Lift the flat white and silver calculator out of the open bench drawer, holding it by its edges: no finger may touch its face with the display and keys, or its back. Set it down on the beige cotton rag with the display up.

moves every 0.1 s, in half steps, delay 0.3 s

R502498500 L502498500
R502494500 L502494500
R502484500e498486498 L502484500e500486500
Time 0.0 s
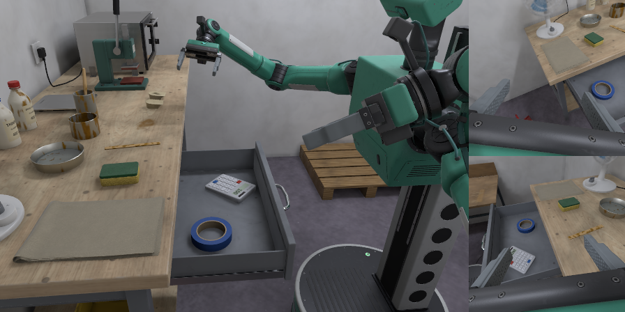C529 R466580534486543411401487510110e546606613 L527557360414549511531536588110e606609317

R502468500e498470498 L504470501e498472502
R504454501e498458498 L504456501e500458500
R504446501e496454497 L504446501e503446496
R502448500e494454497 L502446500e503446496
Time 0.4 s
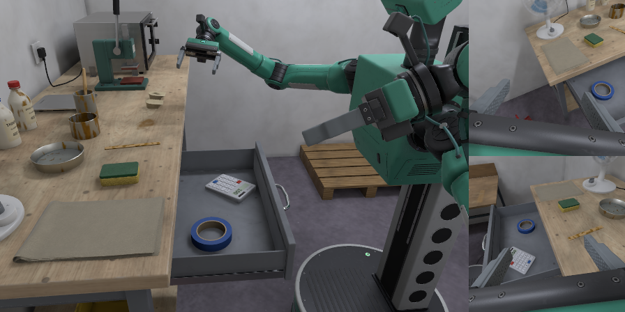C529 R466578534486543411401487510110e546605613 L526555359414549511531536588110e606607317

R502456500e496460497 L502454500e500456498
R502460500e496462497 L502460500e500460500
R502460500e498462498 L502462500e500462500
R502460500e498462498 L502460500e500462500
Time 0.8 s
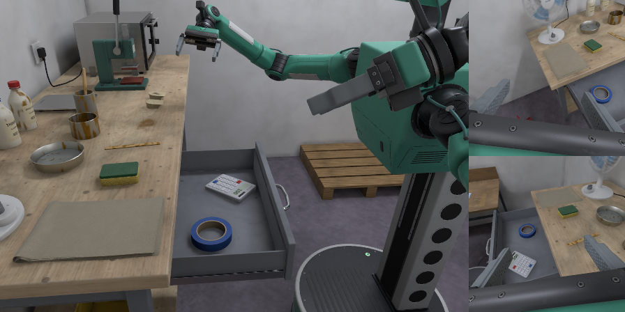C529 R466567534486543411401487509110e546595612 L527544360414549511531536588110e606597317

R502460502e498462498 L504460501e500462500
R502460500e498462498 L504460501e500464502
R504458501e498460498 L502460500e498462502
R504462501e500462500 L502464500e495468503
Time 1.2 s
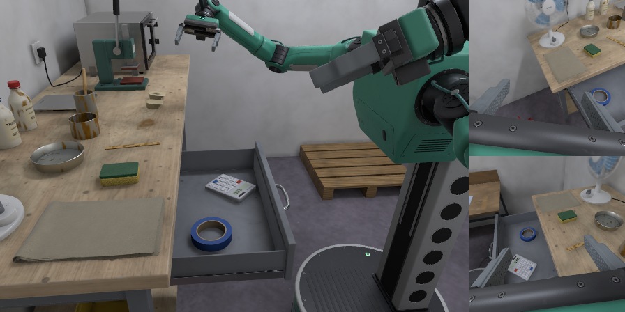C529 R466559534486543411401487510110e546587612 L527535359414549511531536588110e606588317

R502474500e502470500 L502474500e495480505
R502490500
hold
hold
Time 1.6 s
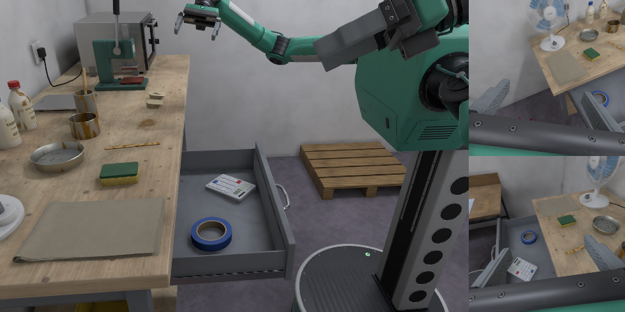C529 R466550534486543411401487510110e546578613 L527528359414549511531536588110e606580317

L504496501
hold
L504498503
L498504510500500498500
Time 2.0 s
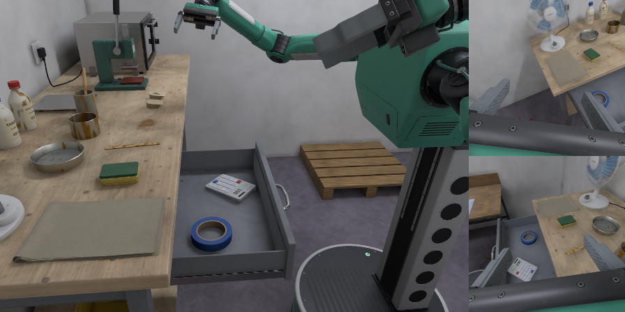C529 R466550534486543411401487510110e547576613 L526527359414549511531536588110e606579318

L490514521501502496500
L481526537499502492500
L473538552498502487500
L467546563499504484500e472472499
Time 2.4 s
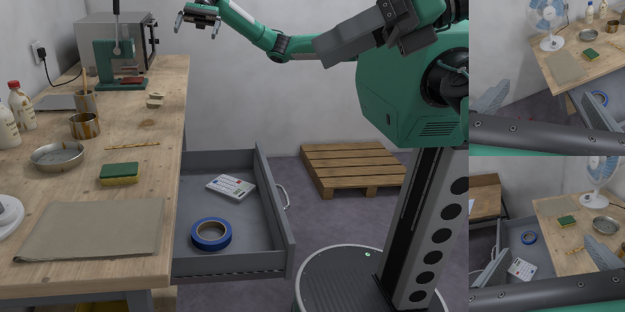C529 R466550534486543411401487510110e547576613 L526528361414550511532535588110e606579317

L463552573501504482500e435492511
L458556578501504482500
L460560578501504482500
L464560579501504482500
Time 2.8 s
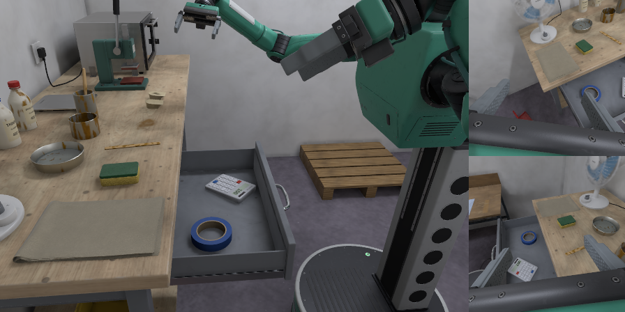C529 R467550534486543411401487510110e546577613 L519537372420559512537532587110e604574317

L466560579501504484500
L468560580499506484500e426512538
L470562580499504482500e435502534
L472562578501504484500
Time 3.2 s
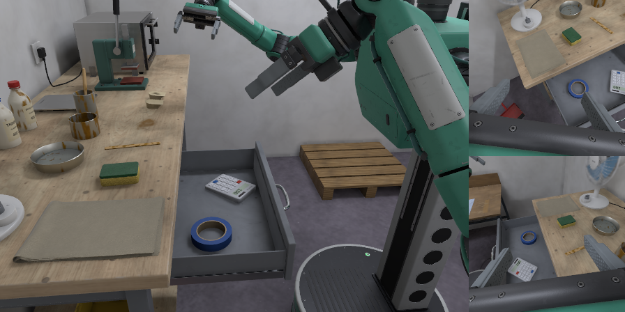C529 R466550534486543411401487509110e546577613 L510551390429569515543526586110e585576322

L474562579501504484500
L474564581501504484500e442506541
L478564579501504484500e448504542
L482564578500504486500e449520548
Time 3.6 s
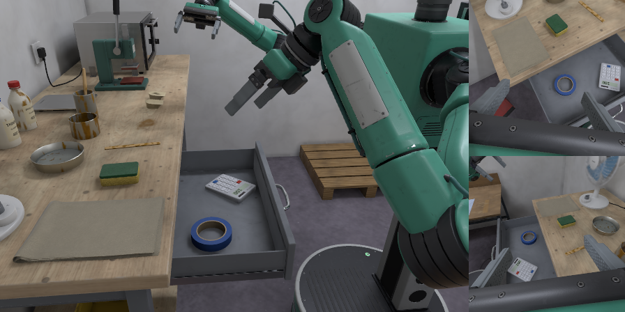C529 R466550534486543411401487510110e547576613 L503565407439578517549521585110e570578331

L486566579500504486500
L490566580500502486500
L492568580500502488500
L497568579502502490500
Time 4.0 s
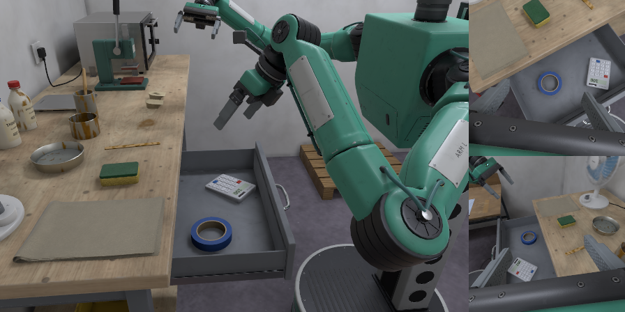C529 R466550534486543411401487510110e547576613 L498579425449584518554514583110e558581341

L503568578502502490500
L509570577500502490500
L513572577499502492500
L515572576501502492500
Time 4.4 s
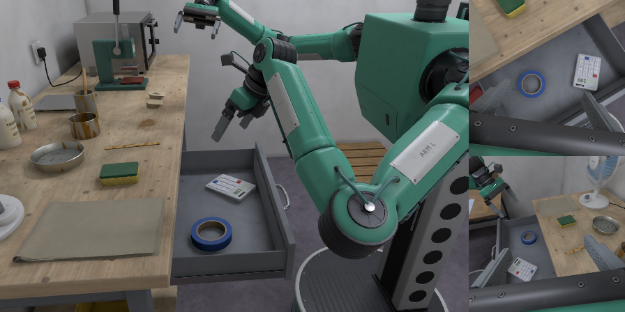C529 R466550535486543411401487510110e547577613 L497595442458589519556509582110e549588353

L516572574501502492500
L512572571501502494500
L510574569501502494500
L507576564501502494500
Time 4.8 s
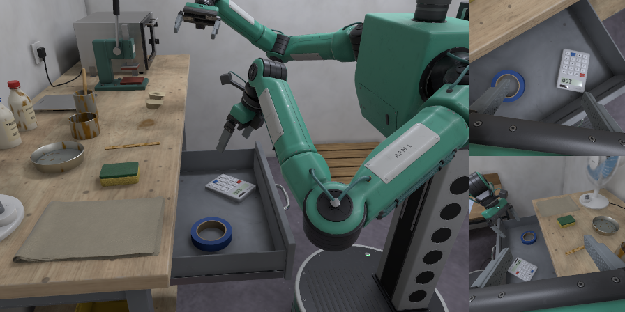C529 R466550535486543411401487510110e547577613 L499611459464591519557505582110e544596366

L502578559501502494500
L499578551501502496500
L496576544501500496500
L492572533
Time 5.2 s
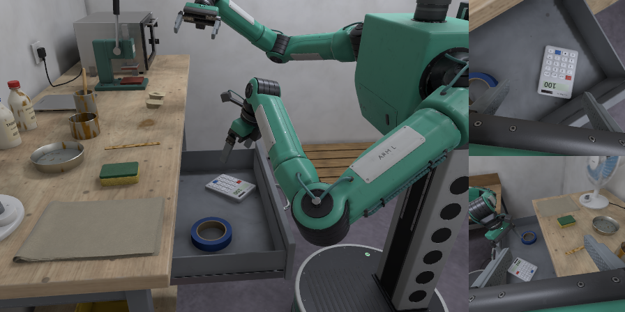C529 R466550535486543411401487510110e547577613 L501627474469593520559502581110e542604377

L490562523500500498500
L491544515
L493526505
L498510502
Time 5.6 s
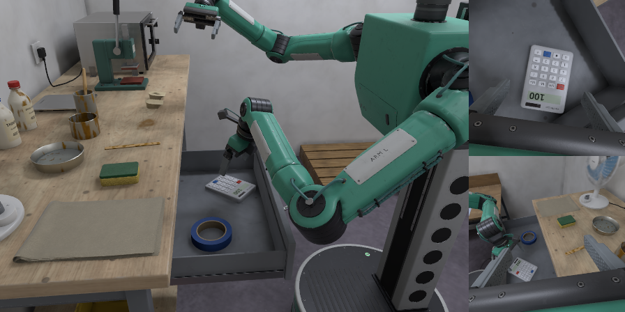C529 R466550535486543411401487510110e547577613 L499644483472594520559501581110e543611386

hold
L502498498
hold
hold
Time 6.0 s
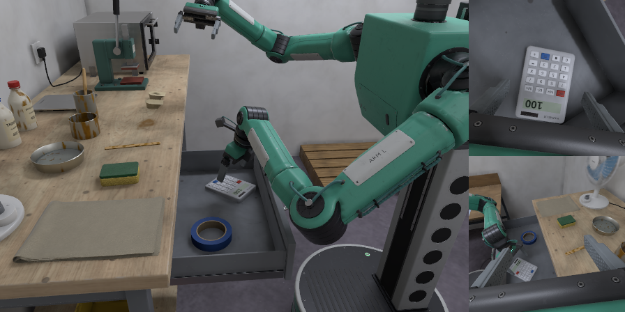C529 R466550535486543411401487510110e547577613 L498649485472594520559500581110e544613388

hold
L502496498
L503496496
L503496496
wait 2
L500506500
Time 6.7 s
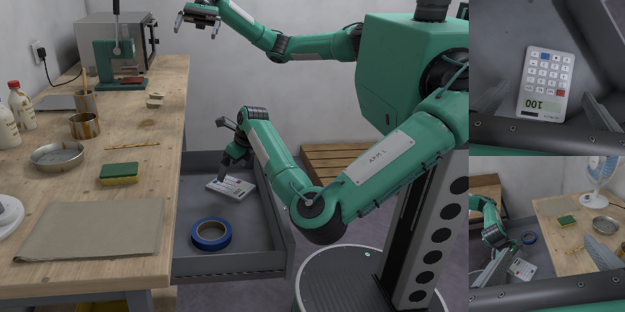C529 R466550535486543411401487510110e547577613 L498649485472594520559500581110e544613388

L498518502
L495534505500502500500
L493544507
L495538505
L498524502
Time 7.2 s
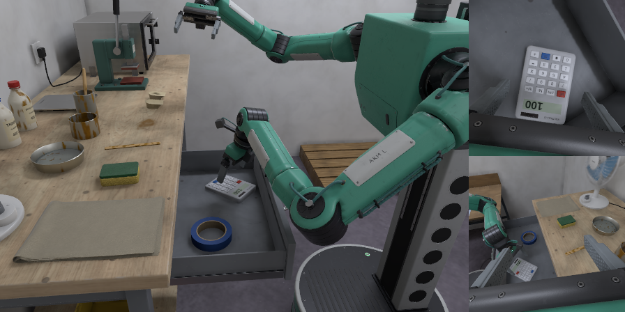C529 R466550535486543411401487510110e547577613 L498651485472594520559500581110e545614388

L498510500
hold
hold
hold
